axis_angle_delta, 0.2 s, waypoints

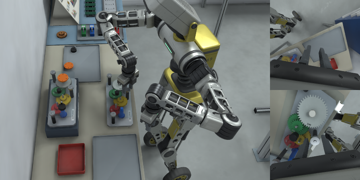R 296 -38 946, 0 0 -100, -90 -43 0, 38. L 333 325 1122, 0 0 -100, 80 59 0, 26. Base. Camera 726 1016 2261, -27 -60 -76, -93 36 5

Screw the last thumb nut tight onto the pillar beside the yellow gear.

right position: 0.0 0.0 0.1; rotation: 0.00 0.00 1.00 6.6
left position: 0.0 0.0 0.0; rotation: -0.61 -0.46 -0.64 0.2
base: 0.0 0.0 0.0
